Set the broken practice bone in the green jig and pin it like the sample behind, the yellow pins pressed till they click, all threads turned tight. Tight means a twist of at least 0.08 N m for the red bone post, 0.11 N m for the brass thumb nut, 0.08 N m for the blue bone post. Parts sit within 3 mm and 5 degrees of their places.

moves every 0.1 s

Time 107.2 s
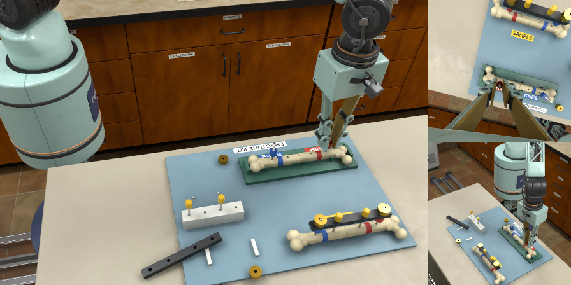C546 R574675421500600500403500475017e493510453

R500500500500540500500
R500500500500540500500
R500500500500540500500
R500500500500540500500
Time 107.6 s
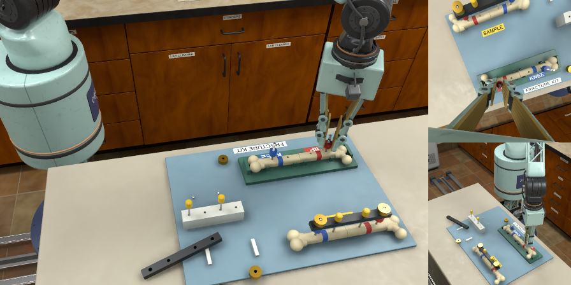C546 R574675421500600500406500534017e493510453

R500500500500534500500
R500500500500524500500
R500500500501516500500
R500500500501513500500
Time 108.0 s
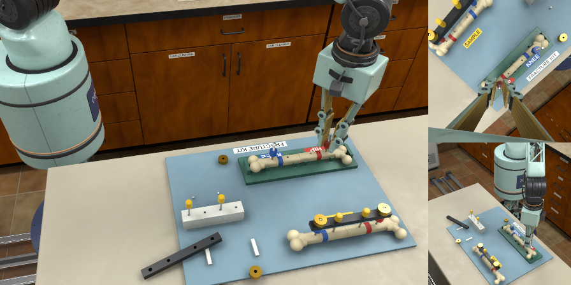C546 R574675421500600500426500568017e493510453

R500500500500513500500
R500500500500513501500
R500500500500514501500
R500500500500516500500
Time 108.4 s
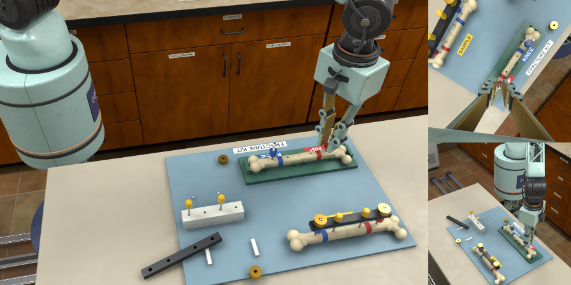C546 R574675421500600500442499581017e493510453

R500500500500525499500
R500500500500535500500
R500500500500540500500
R500500500500540500500
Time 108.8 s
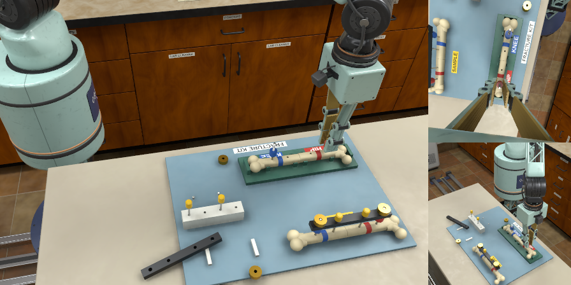C546 R574675421500600500485500599017e493510453

R500500500500540500500
R500500500500540500500
R500500500500540500500
R500500500500537500500
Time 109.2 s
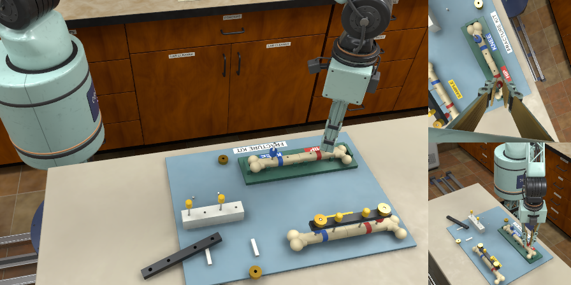C546 R574675421500600499544500590017e493510453

R500500500501533500500
R500500501501531500500
R500499501500530500500
R500500501500525500500
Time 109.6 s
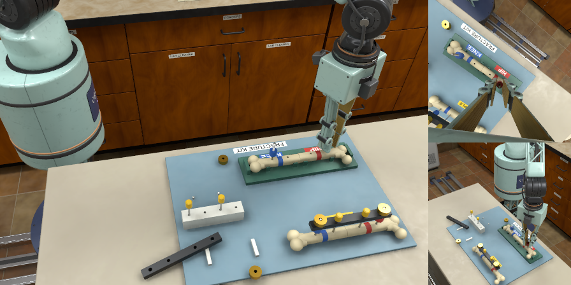C546 R574675421500600500580500560017e493510453

R500500500500517500500
R500500500500512500500
R500500500500510500500
R500500500500510500500
